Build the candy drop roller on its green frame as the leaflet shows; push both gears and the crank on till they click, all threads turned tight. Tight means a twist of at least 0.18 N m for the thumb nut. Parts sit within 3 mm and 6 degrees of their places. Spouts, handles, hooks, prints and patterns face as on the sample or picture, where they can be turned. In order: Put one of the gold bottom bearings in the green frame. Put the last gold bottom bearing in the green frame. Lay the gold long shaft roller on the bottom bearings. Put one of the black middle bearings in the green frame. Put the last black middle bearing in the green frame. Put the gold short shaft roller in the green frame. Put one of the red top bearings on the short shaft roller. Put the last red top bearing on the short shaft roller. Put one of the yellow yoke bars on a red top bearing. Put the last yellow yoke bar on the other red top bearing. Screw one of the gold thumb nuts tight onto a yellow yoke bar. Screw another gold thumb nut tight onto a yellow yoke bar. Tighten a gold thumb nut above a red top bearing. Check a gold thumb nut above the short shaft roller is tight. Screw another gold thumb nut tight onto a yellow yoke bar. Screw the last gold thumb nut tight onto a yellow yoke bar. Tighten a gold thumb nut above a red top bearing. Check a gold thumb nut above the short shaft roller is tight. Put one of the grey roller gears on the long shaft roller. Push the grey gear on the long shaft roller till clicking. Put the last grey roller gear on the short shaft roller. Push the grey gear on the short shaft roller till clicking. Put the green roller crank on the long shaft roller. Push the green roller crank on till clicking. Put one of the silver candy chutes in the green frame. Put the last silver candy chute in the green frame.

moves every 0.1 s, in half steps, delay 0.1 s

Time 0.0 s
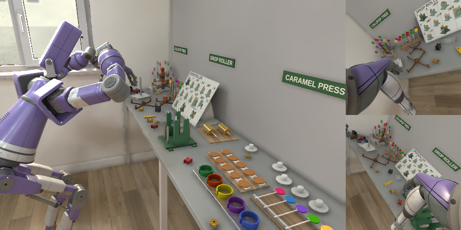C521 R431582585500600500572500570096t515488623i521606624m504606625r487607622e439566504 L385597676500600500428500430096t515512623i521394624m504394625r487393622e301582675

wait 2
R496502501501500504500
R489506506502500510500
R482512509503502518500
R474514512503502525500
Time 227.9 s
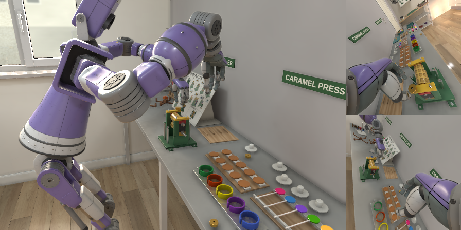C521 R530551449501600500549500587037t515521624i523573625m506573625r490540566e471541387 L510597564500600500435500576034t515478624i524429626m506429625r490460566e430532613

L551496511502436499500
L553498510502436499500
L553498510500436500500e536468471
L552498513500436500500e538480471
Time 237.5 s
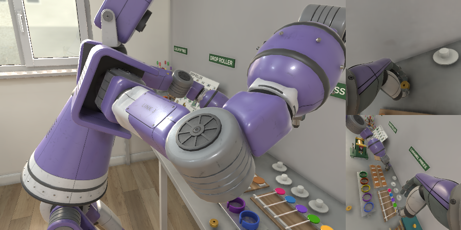C521 R570551382501600500550500587037t515521624i523573625m506573625r490540566e511541320 L589645505500600500428500430018t515470624i524437625m506436625r490459559e506561506

L491434505500496500500e498444535
L477422513500492500500t502484495r500499499
L450422527500484500500
L426434541500476500500
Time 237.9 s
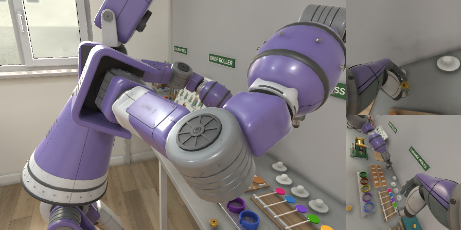C521 R570551382501600500550500587037t515521624i523573625m506573625r490540566e511541320 L587633506501600500430501429019t515470624i524436625m505436625r490458557e505551513

L406444552500470500500e450442578
L397450556499468503500e443446575
L394452559499466503500e435452571
L394450559499466503500e434458563
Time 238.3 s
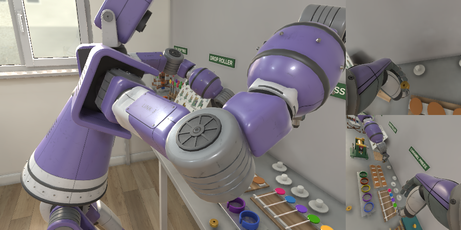C521 R570551382500600500550500587037t515521624i523573625m506573625r490540566e511541320 L569621516501600500445501417019t515470624i524436625m505436625r490458556e496540528

L394452559501466502500
L392452560501466502500
L392452560501464502500
L396454558499466503500e418476544
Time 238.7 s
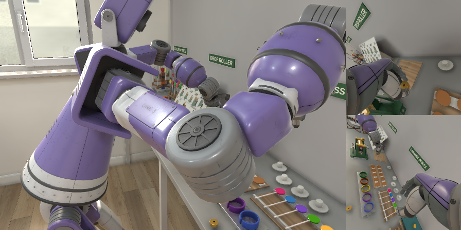C521 R570551382500600500550500587037t515521624i523573625m506573625r490540566e511541320 L548611528501600500466501406019t515470624i524436625m505436625r490458556e481532541

L392456560499464503500e407480543
L392458560499466503500e406486535
L390460560501464502500
L392462560501464502500
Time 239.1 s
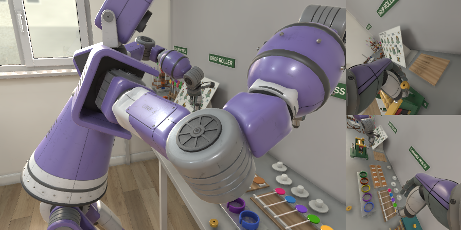C521 R570552382500600500550500587037t515521624i523573625m506573625r490540566e511541320 L526602540501600500490500401019t515470624i524436625m505436625r490458556e462528550

L388472559499464503500
L390474560501464502500
L401490554501468502500
L420508543501474502500
